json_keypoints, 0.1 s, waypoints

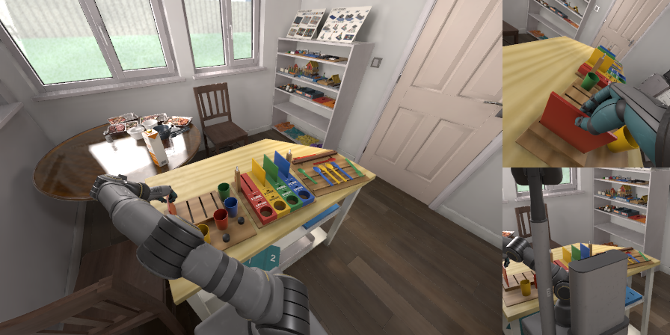R 558 130 136, 25 -7 -96, -11 -99 5, 1, tips 13 32 104, 17 46 105, 4 46 105. Base. Head -33 39. Camera 11 112 661, 65 -43 -63, -55 -83 0
{"arm": {"points": [527.5, 139.2, 251.5, 559.0, 141.1, 135.2, 556.6, 119.8, 136.2], "thumb": [12.8, 32.0, 103.8], "index": [17.3, 46.0, 105.0], "middle": [4.1, 45.9, 104.7]}, "base": [0.0, 0.0, 0.000], "head": [-0.583, 0.687]}

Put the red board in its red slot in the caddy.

{"arm": {"points": [528.8, 128.3, 281.1, 559.0, 129.4, 164.5, 556.9, 108.8, 165.6], "thumb": [12.6, 41.8, 100.0], "index": [17.0, 41.0, 103.3], "middle": [3.8, 42.1, 102.8]}, "base": [0.7, 0.3, 0.000]}
